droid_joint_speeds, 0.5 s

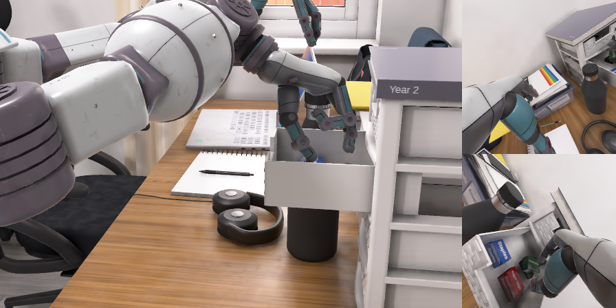R joints 136 30 -85 104 -130 84 -135, 839 -17 290, 30 -32 -90, 91 39 17, 24, tips 22 29 152, 22 93 154, 8 54 91. L joints 124 63 -50 106 75 -97 35, 728 381 397, 0 0 -100, -100 0 0, 119, tips 22 14 152, 30 -130 154, 6 -130 154. Torso joints 275. Camera 827 -915 607, -15 93 -35, 99 15 -1

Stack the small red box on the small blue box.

[-0.04, -0.05, 0.11, -0.06, 0.11, 0.28, 0.54, 0.74, 0.001, 0.001, 0.000, -0.001, -0.002, -0.001, 0.000, 0.000, 0.002, 0.00, 0.00, 0.00, 0.00, 0.00, 0.00, 0.00, 0.00, 0.000, 0.000, 0.000, 0.000, 0.000, 0.000, 0.000, 0.000, 0.000, 0.000]
